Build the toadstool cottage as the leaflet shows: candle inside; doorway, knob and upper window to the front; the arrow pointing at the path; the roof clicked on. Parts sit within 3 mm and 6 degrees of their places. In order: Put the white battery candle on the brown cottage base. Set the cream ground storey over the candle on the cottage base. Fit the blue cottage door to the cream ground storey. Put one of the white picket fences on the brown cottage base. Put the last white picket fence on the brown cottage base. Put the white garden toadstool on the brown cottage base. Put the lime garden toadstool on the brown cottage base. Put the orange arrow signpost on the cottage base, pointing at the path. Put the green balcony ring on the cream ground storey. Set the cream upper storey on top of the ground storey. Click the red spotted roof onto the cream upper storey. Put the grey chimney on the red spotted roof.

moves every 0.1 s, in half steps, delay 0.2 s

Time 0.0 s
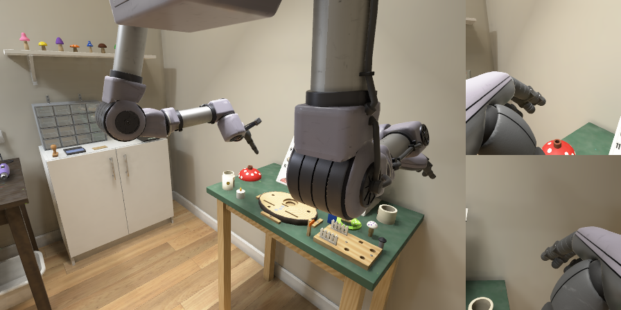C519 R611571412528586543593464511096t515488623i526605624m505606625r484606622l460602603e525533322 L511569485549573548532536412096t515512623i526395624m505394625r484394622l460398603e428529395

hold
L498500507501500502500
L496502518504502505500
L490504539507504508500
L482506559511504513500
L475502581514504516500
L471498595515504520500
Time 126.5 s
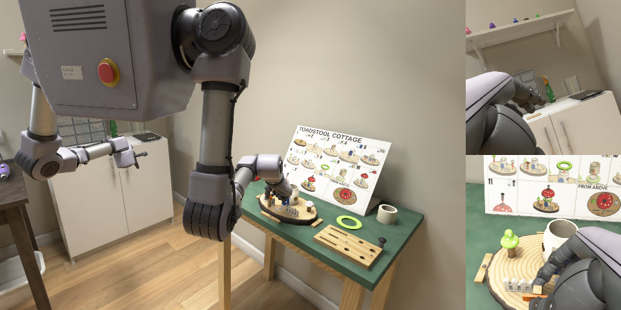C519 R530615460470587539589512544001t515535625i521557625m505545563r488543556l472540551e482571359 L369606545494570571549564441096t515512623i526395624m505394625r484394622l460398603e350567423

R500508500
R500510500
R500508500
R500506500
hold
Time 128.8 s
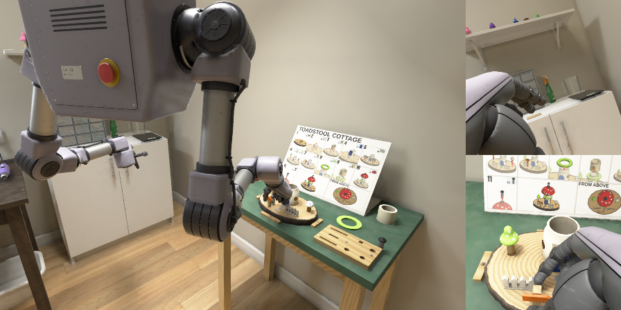C519 R530616460470587539589511544014t515526625i522566625m505544574r489540566l473538559e482571359 L369606545494570571549564441096t515512623i526395624m505394625r484394622l460398603e350567423

R506460494
R506458494
R504464494
R502474495
hold
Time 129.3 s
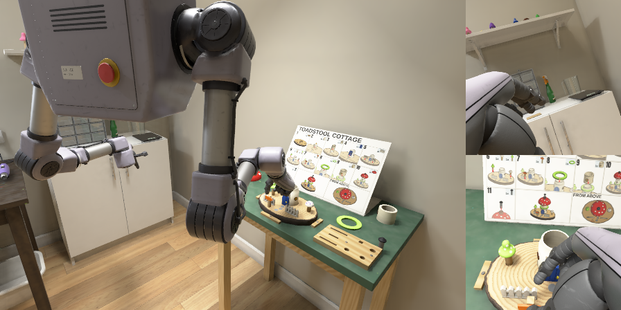C519 R532607458470587539589511544014t515526625i522566625m505544574r489540566l473537559e485571357 L369606545494570571549564441096t515512623i526395624m505394625r484394622l460398603e350567423

R502496499
hold
hold
hold
Rt500496501i500506502
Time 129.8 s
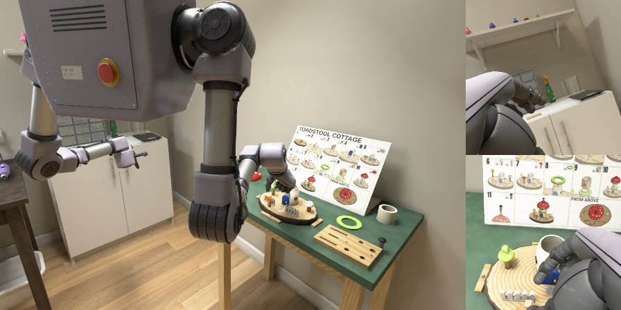C519 R532605458470587539589512544014t515526625i522566625m505544574r489540566l473537559e486570356 L369606545494570571549564441096t515512623i526395624m505394625r484394622l460398603e350567423

Rt500485502i502518503
Rt500471501i503528501
Rt500468498i503531497
Rt500475496i502522496
hold
hold
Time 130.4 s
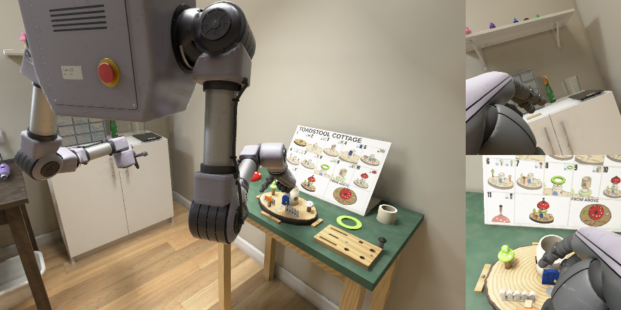C519 R532605458470587539589511544065t515493625i526601626m505544574r489540566l473537559e486570356 L369606545494570571549564441096t515512623i526395624m505394625r484394622l460398603e350567423

hold
hold
hold
R511494496499498498500t500506501i499495501
R525490493497498497500t500508502i499493502
R550484487494496494500t500513503i499488503m500500498r500500498l500500498
